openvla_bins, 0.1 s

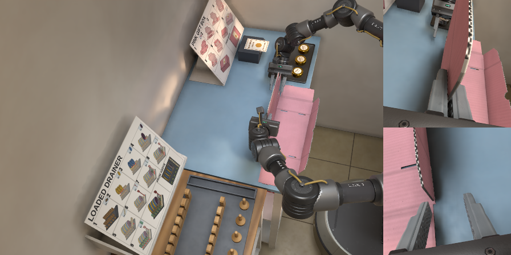R 412 -189 1886, -15 97 20, -94 -20 28, 43. L 313 -45 1584, 34 -43 84, 94 20 -28, 3. Base. Camera 2382, -13 -55 -83

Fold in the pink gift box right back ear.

131 134 123 129 129 129 23 128 128 128 128 128 128 1 128 128 128
